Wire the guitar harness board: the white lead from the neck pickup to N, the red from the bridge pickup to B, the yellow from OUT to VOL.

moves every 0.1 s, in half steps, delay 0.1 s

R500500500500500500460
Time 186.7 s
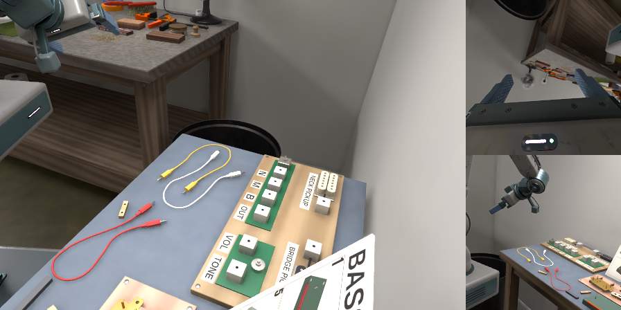C535 R434548411511554584407534490110e371455389

R514508497500502500460
R538518494500504502460
R565532489498510506460
R585546486497516510462
R595554485499522512500
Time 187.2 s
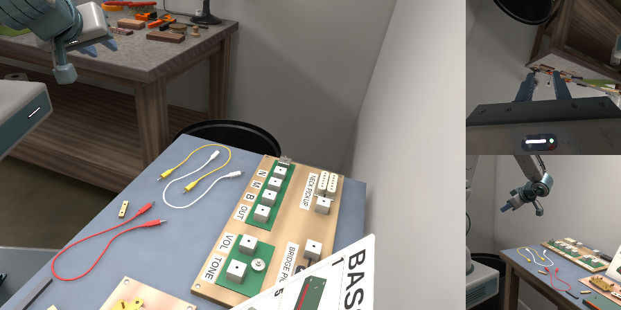C535 R444553409513555583405531495026e379457387

R597560485499528514500
R595562483497534518500
R593562483497538520500
R591566485497542520500
R589570485499544520500
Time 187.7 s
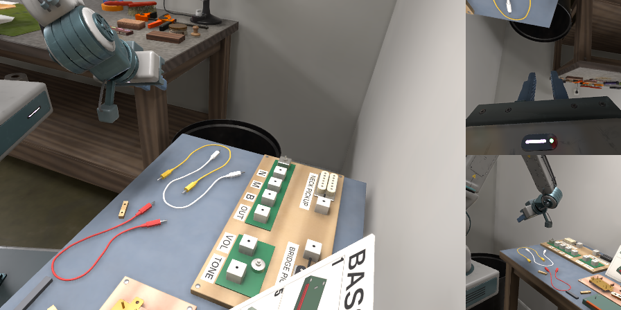C535 R467568405525558577403517518026e400466381

R585574486499542520500
R581580484501538518500
R567574487501528514500
R548558492500516508500
R526534495
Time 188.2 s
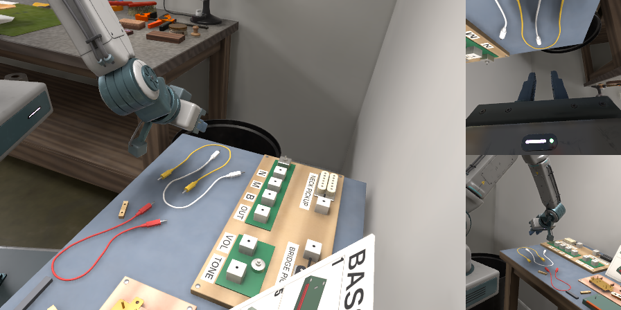C535 R490589401539564566414500551026e418479378

R510514497500504500500
hold
hold
hold
R502504504
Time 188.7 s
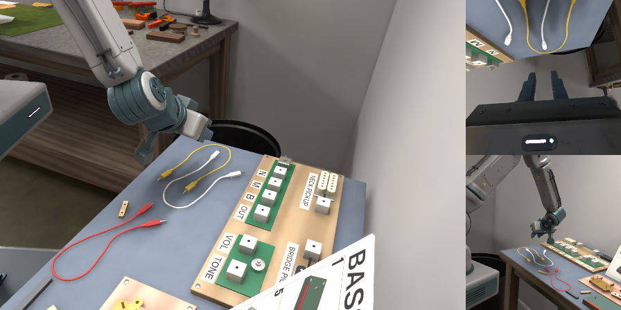C535 R492592400540564565415500553026e421482378

R511526523498496500500
R520550543498494500500
R523562549500494500500
R518560545
R516554535500498498500
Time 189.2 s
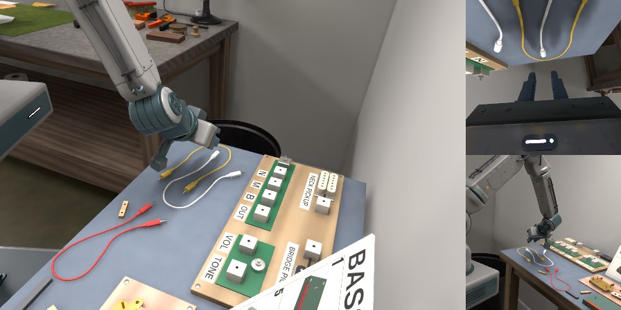C535 R497603409538564566413500549026e428489379

R512552529500496498500
R509548522
R507540514
R502526506498500500500
R500516500
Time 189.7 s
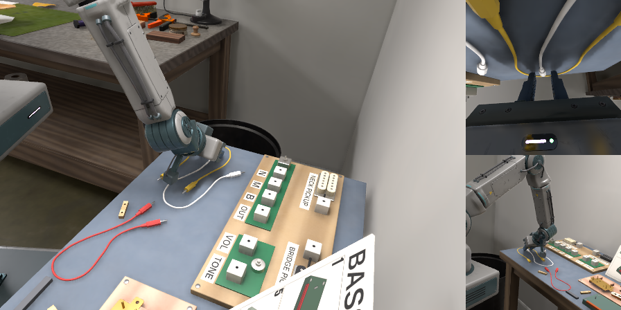C535 R500615415537564567412501548026e436500380

R500506498500500500500
hold
R500506498498500500474
hold
hold
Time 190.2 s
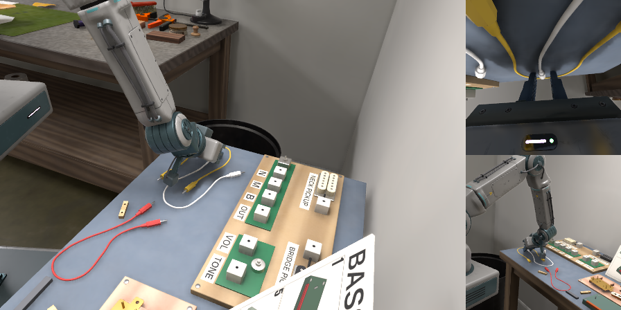C535 R499616415537564568412501547011e437501380

hold
hold
hold
R506476498
R510444495496500498500
R518420491479490485500
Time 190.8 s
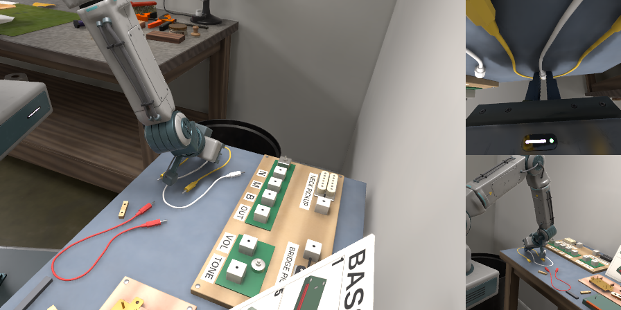C535 R499614415537564567412501548010e436499380

R529416482458478470500
R541428478444466463500
R547444474436458463500
R547458472432450465500
R549466471432446467500
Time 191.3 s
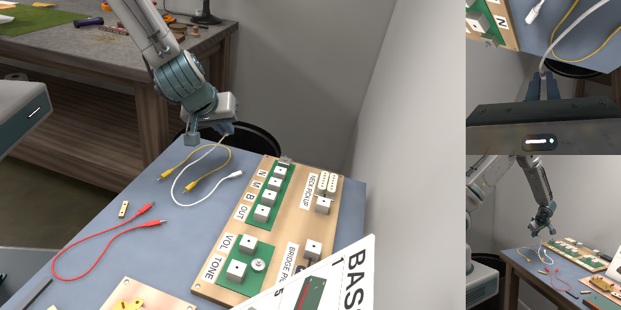C535 R506596411541576551409533524010e426484390

R549474471436442471500
R550482469439438473500
R550492467441436473500
R548498467442436471500
R548504467442436469500
